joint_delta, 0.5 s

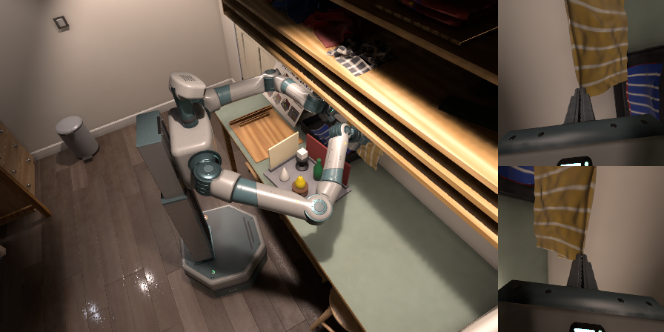R joints 77 35 -65 97 37 -70 -39, 851 -169 293, 84 12 -53, 53 7 84, 2. L joints 87 16 -81 94 30 -90 -9, 819 44 293, 84 12 -54, -53 -8 -84, 2. Torso joints 650. Base. Camera 156 -1031 1318, 7 66 -75, 97 -23 -11

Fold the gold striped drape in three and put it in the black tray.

R499501500500500502499498 L500498499498499500500498 B477612535
